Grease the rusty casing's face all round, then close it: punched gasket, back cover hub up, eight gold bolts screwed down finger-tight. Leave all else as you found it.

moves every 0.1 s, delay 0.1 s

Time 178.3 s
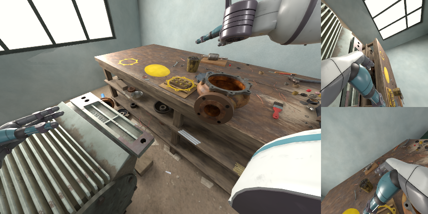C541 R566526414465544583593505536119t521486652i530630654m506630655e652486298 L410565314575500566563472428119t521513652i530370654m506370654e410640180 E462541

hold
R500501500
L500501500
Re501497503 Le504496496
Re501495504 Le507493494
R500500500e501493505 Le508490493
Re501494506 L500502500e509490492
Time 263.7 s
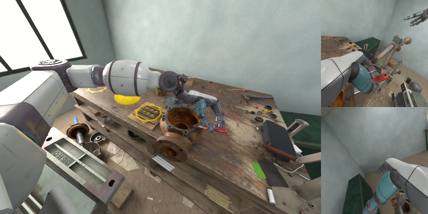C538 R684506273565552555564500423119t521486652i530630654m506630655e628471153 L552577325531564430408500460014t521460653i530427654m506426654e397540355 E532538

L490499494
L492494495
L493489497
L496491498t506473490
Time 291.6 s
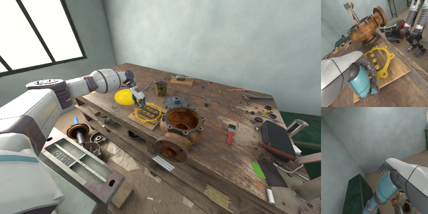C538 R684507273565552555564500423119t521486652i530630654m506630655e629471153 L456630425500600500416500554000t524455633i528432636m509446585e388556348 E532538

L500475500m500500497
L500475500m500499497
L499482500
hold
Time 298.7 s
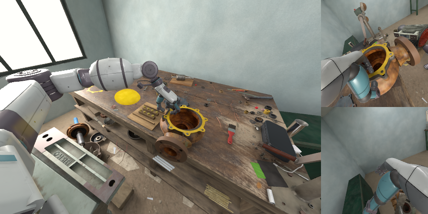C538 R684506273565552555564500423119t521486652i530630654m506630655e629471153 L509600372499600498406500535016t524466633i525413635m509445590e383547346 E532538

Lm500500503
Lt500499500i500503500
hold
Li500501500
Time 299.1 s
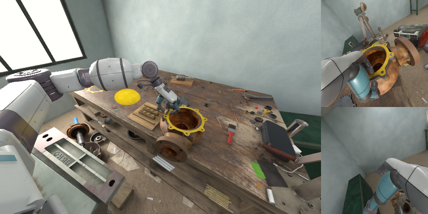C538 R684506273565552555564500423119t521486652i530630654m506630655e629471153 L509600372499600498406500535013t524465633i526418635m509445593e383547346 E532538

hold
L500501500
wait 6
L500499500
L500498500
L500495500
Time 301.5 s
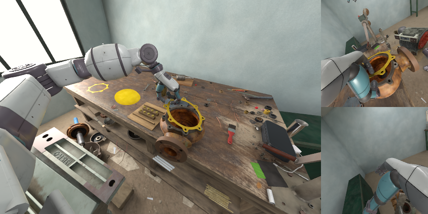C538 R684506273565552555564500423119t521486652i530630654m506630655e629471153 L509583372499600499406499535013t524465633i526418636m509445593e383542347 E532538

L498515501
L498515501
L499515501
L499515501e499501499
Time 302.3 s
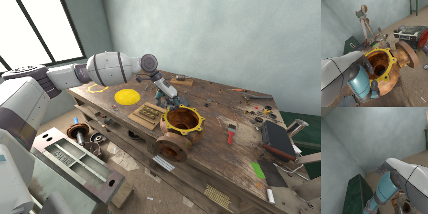C538 R684507273565552555564500423119t521486652i530630654m506630655e629471153 L508595372499600499406499535013t524465633i526418636m509445593e382544346 E532538

L499512500
L500509500
L500507500
L500506500
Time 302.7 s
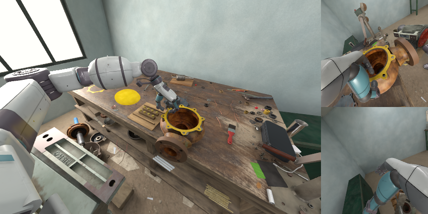C538 R684507273565552555564500423119t521486652i530630654m506630655e629472153 L508599372499600499406499535013t524465633i526418636m509445593e382546346 E532538

L500505500
L500504500
L500503500
hold
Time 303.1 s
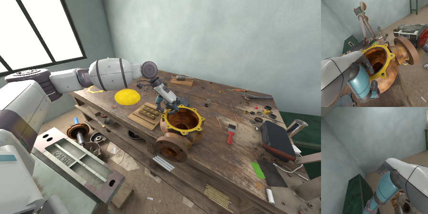C538 R684507273565552555564500423119t521486652i530630654m506630655e629472153 L508601372499600499406499535013t524465633i526418636m509445593e382547346 E532538

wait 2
Lt500504500i499496500
Lt500508501i499493500
Lt500507500
hold
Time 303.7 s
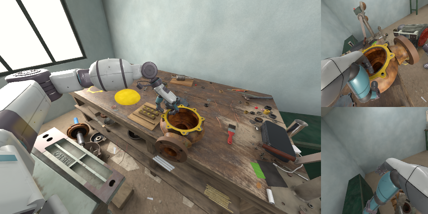C538 R684507273565552555564500423119t521486652i530630654m506630655e629472153 L508601372499600499406499535020t524470634i525413636m509445593e382547346 E532538

hold
hold
L500499500
L500498500
L500494500
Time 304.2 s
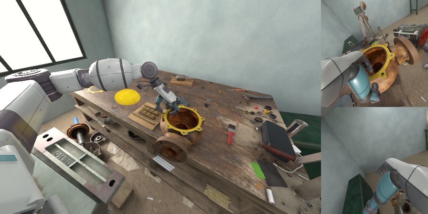C538 R684507273565552555564500423119t521486652i530630654m506630655e629472153 L508601372499600499406499535024t524472633i525411636m509445593e382546346 E532538

L500490500
L500484500
L500476500
L500470500
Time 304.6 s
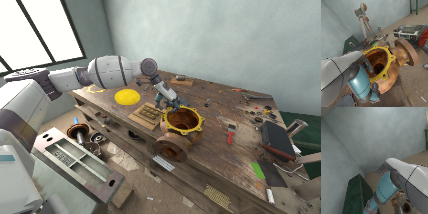C538 R684507273565552555564500423119t521486652i530630654m506630655e629472153 L508595372499600499406499535024t524472633i525411636m509445593e382545346 E532538

L500468500e500489501
L500473500
L500481500
L501490500
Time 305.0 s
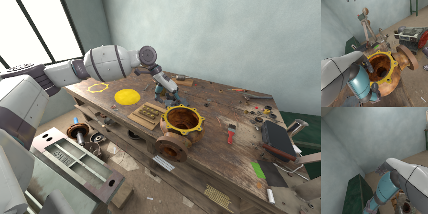C538 R684506273565552555564500423119t521486652i530630654m506630655e628471153 L508583372499600499406499535024t524472633i525411636m509445593e382541347 E532538

L500497501
hold
hold
L500500500
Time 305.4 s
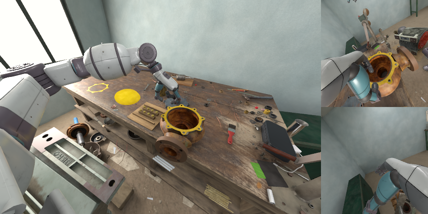C538 R684506273565552555564500423119t521486652i530630654m506630655e628471153 L508582372499600499406499535024t524472633i525411636m509445593e383541347 E532538

hold
Lt516492503i500490503m500500507
Lt545470500i501463509m498486539
Lt559446487i503435500m496433561
Lt546429468i510429483m498380534
Lt508427457i510456482m500381492
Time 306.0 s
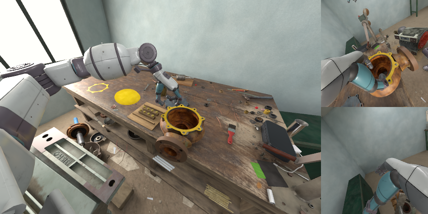C538 R684506273565552555564500423119t521486652i530630654m506630655e629471153 L508582372499600499406499535031t578436631i526360643m505410649e383541347 E532538

Lt493450465i509481487
Lt484473482i505493493m501486490
L500500500t491495498i498508508m500510508
Lt494516513i489546529m499554525
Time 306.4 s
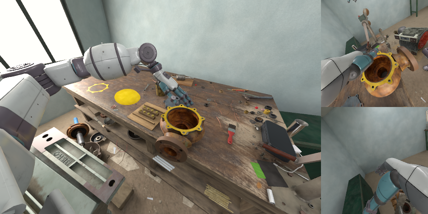C538 R684506273565552555564500423119t521486652i530630654m506630655e628471153 L508582372499600499406499535031t578373590i537327624m506317632e383541347 E532538

Lt488535518i488585534m500606502
Lt475550512i494597518m502612458
Lt460556496i500567502m503572444
Lt470539493i501530496
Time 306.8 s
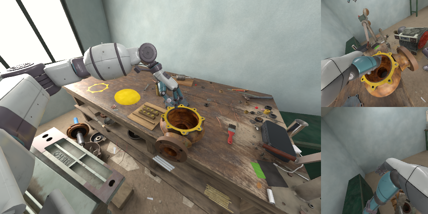C538 R684506273565552555564500423119t521486652i530630654m506630655e628471153 L508582372499600499406499535000t556413608i524419658m507436622e383541347 E532538

Lt483521494m501504488
Lt491504495i500503499m500501493
L500501498t498502498i501507498m500500494
L496503491498500497500t498502498i501507498
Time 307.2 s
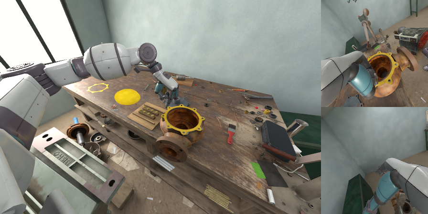C538 R684506273565552555564500423119t521486652i530630654m506630655e628471153 L508582372499600499406499535000t533443602i525436655m508446596e383541347 E532538

L492506481496500494500i500502499
L486511467493500489500i500502500
L482515457490500486500t498500499
L480516453489500485500
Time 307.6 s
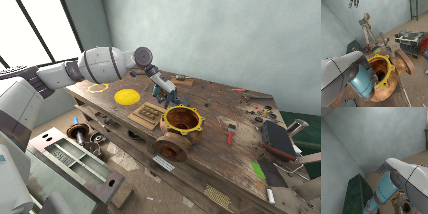C538 R684506273565553555564500423119t521486652i530630654m506630655e628472153 L505585362509599492407511535000t531446600i526440654m508445593e371544338 E532538

L482516456489500486500
L488516467492500489500i500502500
L494516480494500493500
L498516491i500501500
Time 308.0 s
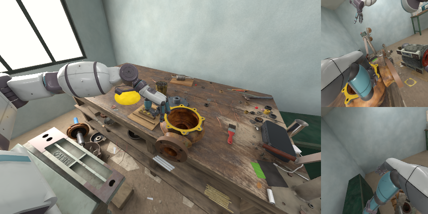C538 R684506273565552555564501423119t521486652i530630654m506630655e629472153 L500591347526595481410530532000t530446600i526441653m508445593e360545328 E532538

L500516497i500499501
L500510500i500499500
L500504500500500499500
Lt500499500
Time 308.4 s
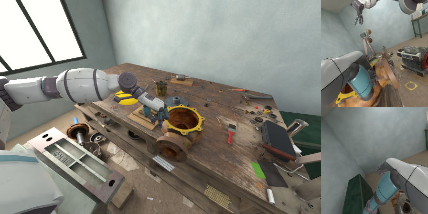C538 R684506273565552555564500423119t521486652i530630654m506630655e628471153 L499596345527594479411532531000t530446600i526441653m508445593e360545327 E532538

Li500498501
hold
L501500501i500499500
L503500501e503498503
